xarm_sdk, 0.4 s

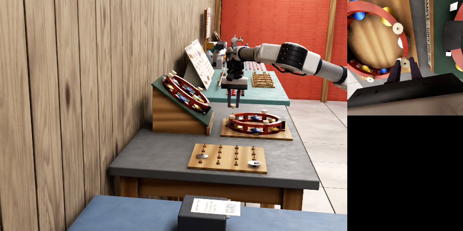R 740 -215 97, 1 -1 -100, 100 -6 1, 24. Base. Camera 844 1645 490, 8 -97 -23, -100 -9 1
arm.set_servo_cartesian([740.5, -214.9, 97.1, 179.6, 0.5, 86.7])
arm.set_gripper_position(183)
base.move(0.0, 0.0, 0.0)

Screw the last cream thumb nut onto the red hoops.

arm.set_servo_cartesian([739.8, -215.5, 77.3, 179.5, 0.5, 86.6])
arm.set_gripper_position(0)
base.move(0.1, 0.0, 0.0)
